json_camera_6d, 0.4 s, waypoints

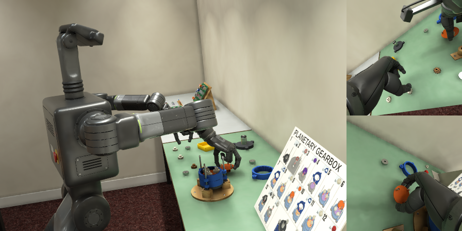R 222 204 1499, 13 96 24, 93 -3 -36, 54, tips 15 10 125, 24 79 126, 6 79 126, -10 40 62, -21 40 56. L 51 115 1674, 12 96 24, -95 18 -25, 20, tips 15 -22 124, 15 -71 125, 6 -44 74, -10 -40 66, -21 -39 60. Base. Camera 628, -12 -96 -24
{"right": {"position": [0.222, 0.204, 1.499], "rotation": [0.335, -0.268, 0.903, 0.934, -0.033, -0.356], "gripper": 0.054, "thumb": [0.015, 0.010, 0.125], "index": [0.024, 0.079, 0.126], "middle": [0.006, 0.079, 0.126], "ring": [-0.010, 0.040, 0.062], "little": [-0.021, 0.040, 0.056]}, "left": {"position": [0.051, 0.115, 1.674], "rotation": [0.284, 0.199, -0.938, -0.951, 0.184, -0.249], "gripper": 0.020, "thumb": [0.015, -0.022, 0.124], "index": [0.015, -0.071, 0.125], "middle": [0.006, -0.044, 0.074], "ring": [-0.010, -0.040, 0.066], "little": [-0.021, -0.039, 0.060]}, "base": [0.000, 0.000, 0.000]}

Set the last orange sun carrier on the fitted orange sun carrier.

{"right": {"position": [0.221, 0.199, 1.498], "rotation": [0.335, -0.268, 0.903, 0.934, -0.033, -0.357], "gripper": 0.039, "thumb": [0.015, 0.016, 0.125], "index": [0.024, 0.077, 0.126], "middle": [0.006, 0.076, 0.125], "ring": [-0.010, 0.041, 0.061], "little": [-0.021, 0.040, 0.055]}, "left": {"position": [0.051, 0.115, 1.674], "rotation": [0.284, 0.199, -0.938, -0.951, 0.184, -0.249], "gripper": 0.020, "thumb": [0.015, -0.022, 0.124], "index": [0.015, -0.071, 0.125], "middle": [0.006, -0.044, 0.075], "ring": [-0.010, -0.041, 0.065], "little": [-0.021, -0.039, 0.060]}, "base": [0.000, 0.000, 0.000]}
